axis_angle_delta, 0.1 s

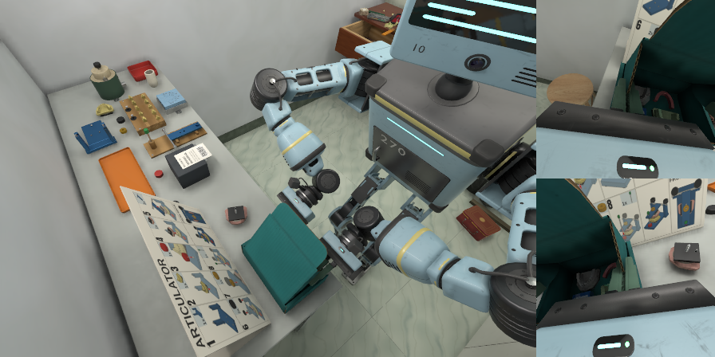R 556 -87 93, 91 -3 -40, -5 -100 -4, 2. L 555 91 94, 91 2 -40, 4 -100 4, 3. Base. Camera 765 177 781, -36 -48 -80, -81 59 1

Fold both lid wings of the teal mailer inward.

right position: 0.1 0.1 0.0; rotation: -0.76 0.26 0.60 0.3; gripper: 0.4
left position: 0.1 0.0 -0.1; gripper: 2.0
base: 0.0 0.0 0.0
